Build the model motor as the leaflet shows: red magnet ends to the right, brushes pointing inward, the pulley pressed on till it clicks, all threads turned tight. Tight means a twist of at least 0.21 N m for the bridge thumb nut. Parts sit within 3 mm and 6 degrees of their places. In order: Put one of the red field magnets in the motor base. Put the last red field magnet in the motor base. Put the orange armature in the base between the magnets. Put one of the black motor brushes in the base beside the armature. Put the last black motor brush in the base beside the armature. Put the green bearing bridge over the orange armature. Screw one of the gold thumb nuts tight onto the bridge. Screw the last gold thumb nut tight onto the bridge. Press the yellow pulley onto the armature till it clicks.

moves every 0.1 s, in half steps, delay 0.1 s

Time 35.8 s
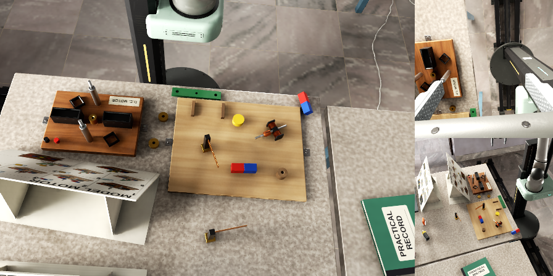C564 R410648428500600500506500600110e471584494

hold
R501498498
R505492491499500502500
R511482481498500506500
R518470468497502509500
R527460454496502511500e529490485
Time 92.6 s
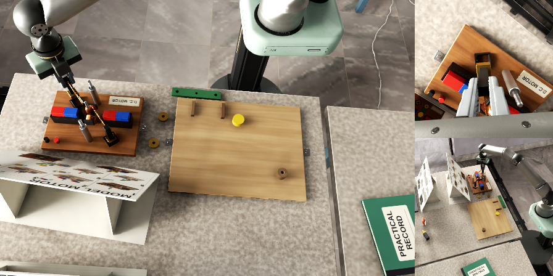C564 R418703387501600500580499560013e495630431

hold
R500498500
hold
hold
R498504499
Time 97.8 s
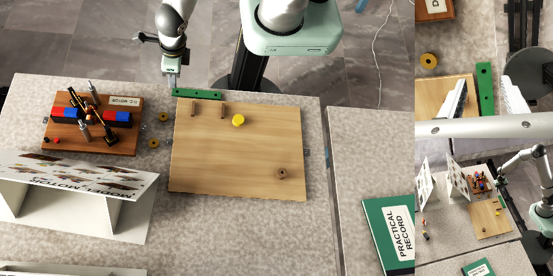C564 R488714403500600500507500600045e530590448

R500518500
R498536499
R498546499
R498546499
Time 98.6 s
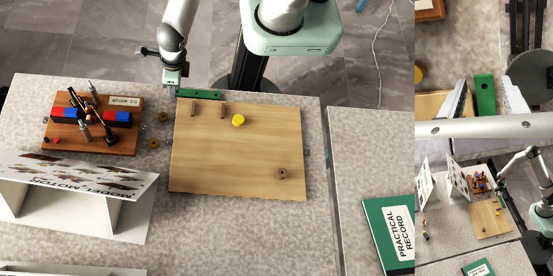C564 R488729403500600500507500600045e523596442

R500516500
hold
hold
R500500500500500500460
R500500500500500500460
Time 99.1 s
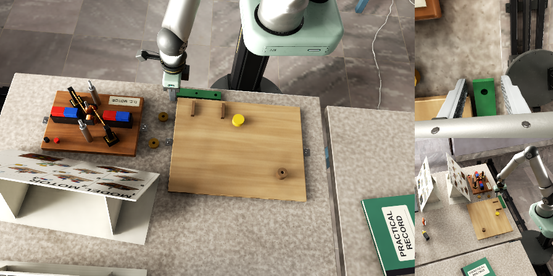C564 R488732403500600500507500600045e521598440

R500500500500500500463
hold
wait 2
R483500500
R465500503
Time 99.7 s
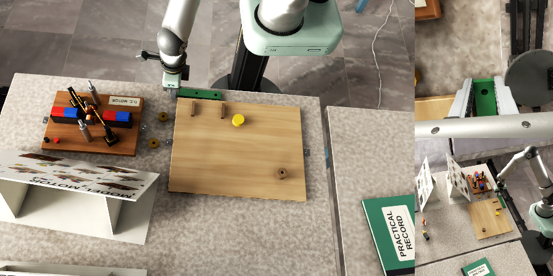C564 R488732403500600500507500600027e521598440

R458500504
R459500503
R457500502
R456500504
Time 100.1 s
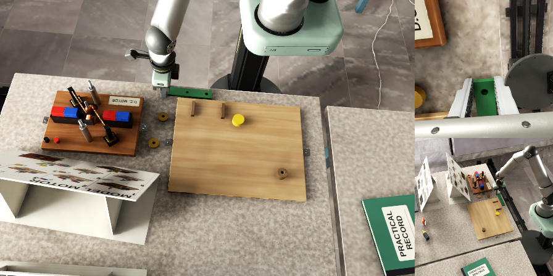C564 R479732403500600500507500600027e516600442

R461500503
R468500501500500500515
R483500500
R496500501
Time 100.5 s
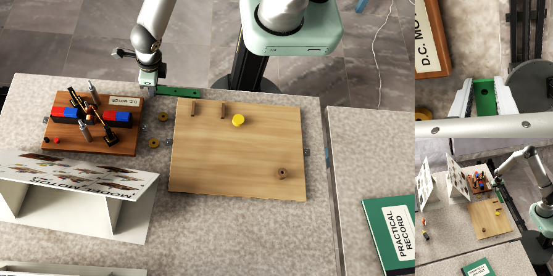C564 R471732404500600500507500600029e512603443

hold
hold
hold
R522500497
R546500497
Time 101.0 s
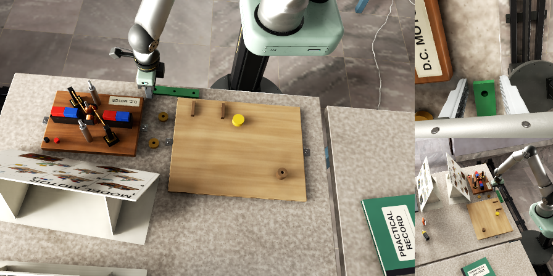C564 R470732404500600500507500600042e512603443

R559500495
R559500495
R554500496
R546498497
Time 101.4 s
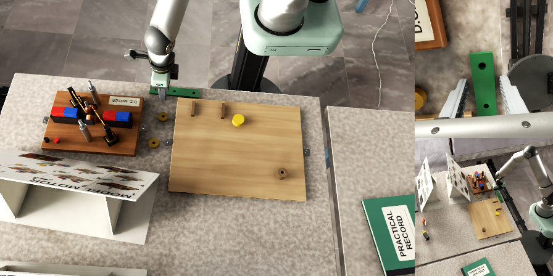C564 R482732403500600500507500600042e517600441

R528500499
hold
hold
hold
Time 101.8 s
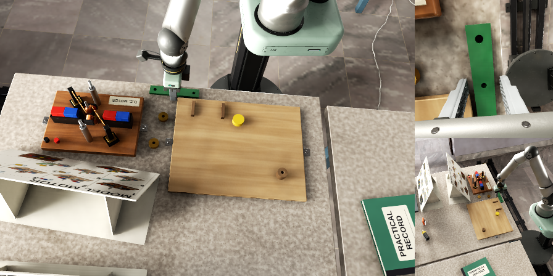C564 R488732402500600500507500600042e521598440

R500500500498500499460
R500500500498500499460
R500500500500500500472
hold
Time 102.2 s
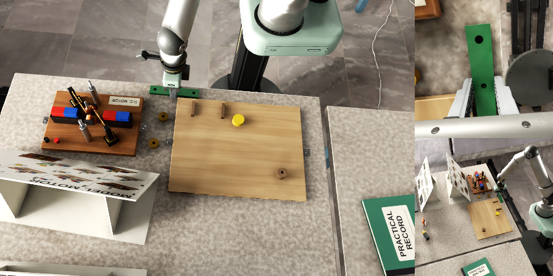C564 R488732403500600499507501600027e520598441

hold
hold
R500476500
R497450497500502500500
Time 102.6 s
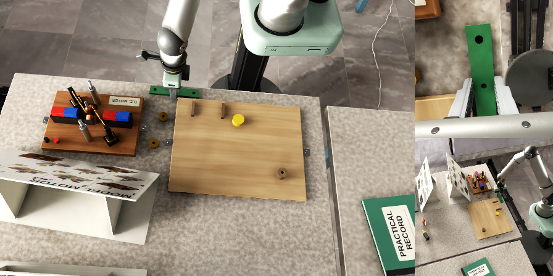C564 R488732402500600500507500600027e520598441

R479432488500516500500
R455424476500534500500
R434432464501554498500
R416446456501566498500
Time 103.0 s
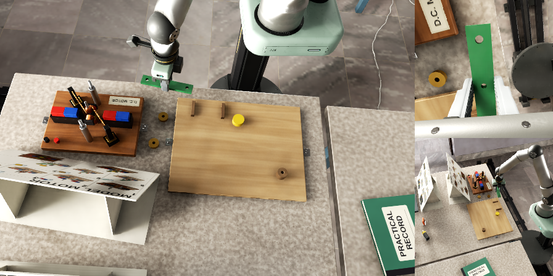C564 R481716399500600500526501597027e526593444

R409454451500572500500
R409454451500572500500
R409452451502572501500
R408454453502572501500
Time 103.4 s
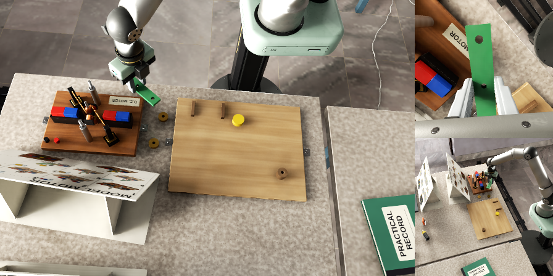C564 R461705388501600500572499569027e521598438

R411454452499572502500
R409454451499572502500
R410458454499570502500
R420470457499564502500
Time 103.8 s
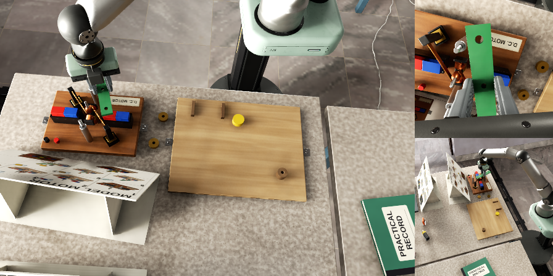C564 R441695377501600501598499520027e514609428

R450500474499540502500
R481528489500516500500
R494522498
hold
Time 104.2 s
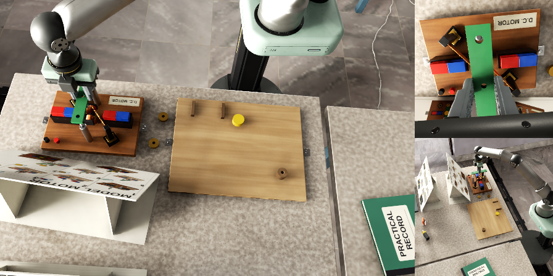C564 R432696372501600501600499494027e506622421

hold
hold
R500502500
R500506500499500502500
R500510500
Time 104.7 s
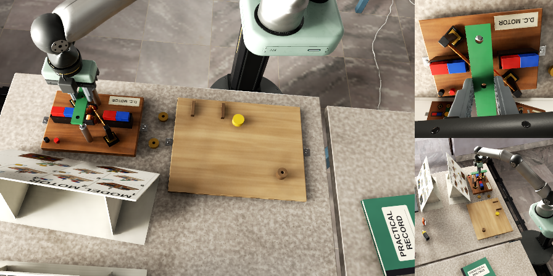C564 R432696372500600500600500494027e506622421

R499510502
R499510502
R500510500
R501510498
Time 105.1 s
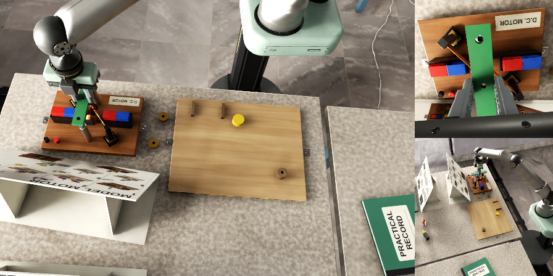C564 R432699373500600500600500494027e506622421

R500510500
R502510501
R502510501
R500510500
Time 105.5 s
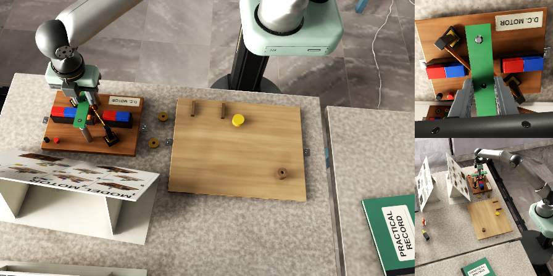C564 R432701373500600500600500494027e506622421

R498510499
R498510499
R500510500
R502510501
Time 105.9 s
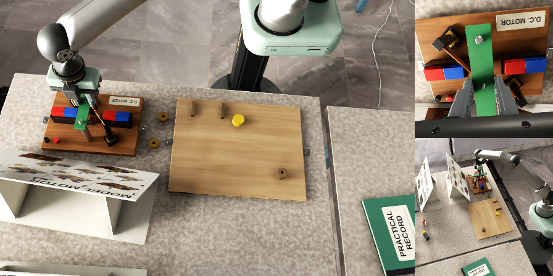C564 R432703373500600500600500494027e506623421

R500510500
R500510500
R500510500
R500510500
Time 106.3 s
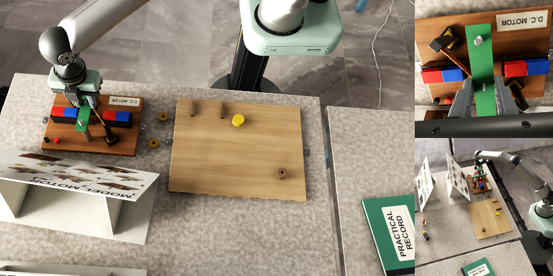C564 R432706373500600500600500494027e505624421

R500510500
hold
hold
R500500500
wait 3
R500500500500500500515
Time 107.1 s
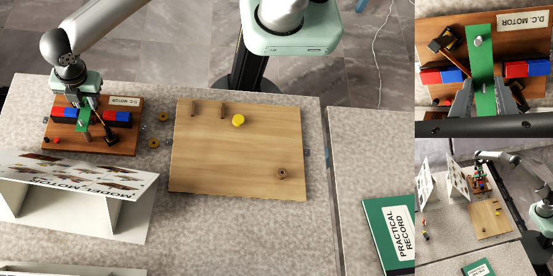C564 R432707373500600500600500494027e505624421

hold
hold
hold
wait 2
R500476500
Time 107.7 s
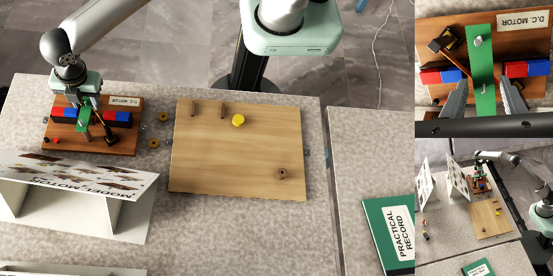C564 R432707373500600500600500494042e505624421

R504452499500496500513
R523438493500474500500
R545442482500450500500
R565478476502430501500
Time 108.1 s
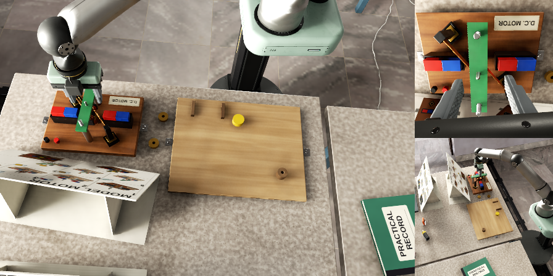C564 R435696371500600500600500508055e507620422

R577518474502416501500
R580536471501412498500
R580536471501412498500
R580538471500412500500
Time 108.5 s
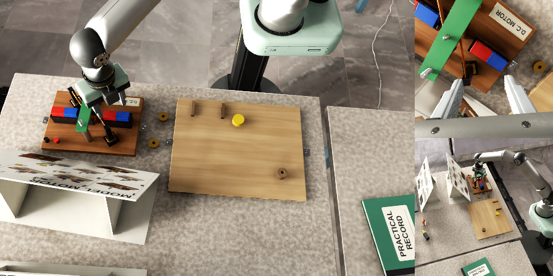C564 R452700365500600500575500566055e514612423

R580536471500412500500
R580536471501412498500
R573536473501418498500
R551534482500442500500
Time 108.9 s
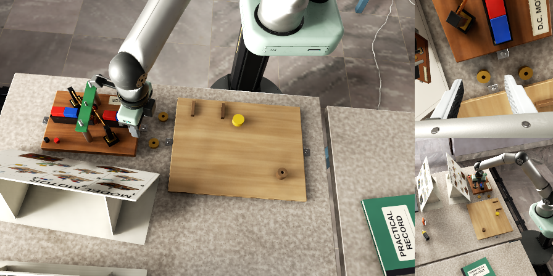C564 R470708359500600501517499599055e518608424

R529532491500468500500
R514522496
R503508497498498499500
R500500500
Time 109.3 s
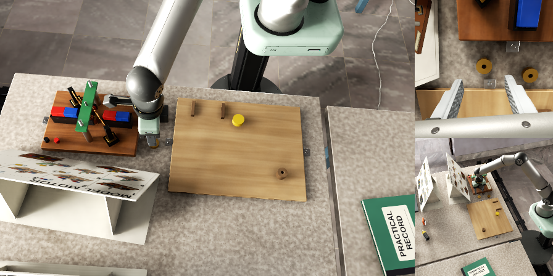C564 R476714357499600500495499600055e518609423

hold
R500502500
R497518501
R497536501
